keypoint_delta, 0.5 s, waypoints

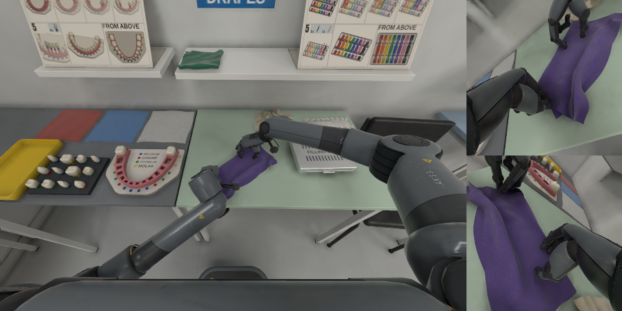R 68 624 486, 1 100 0, -97 0 24, 40, tips 17 19 123, 26 75 124, 6 75 124, -13 40 67. L -74 618 334, 1 100 0, 12 0 -99, 0, tips 16 -42 124, 24 -51 125, 6 -47 125, -14 -43 56. Base. Head 0 52. Camera 1421, 0 79 61, 100 0 0

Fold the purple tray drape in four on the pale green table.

R500501500496499501505500499t500501500i500500500m500500500r500500500 L500492500t502493497i500504499m500501498r500501503 B500500500
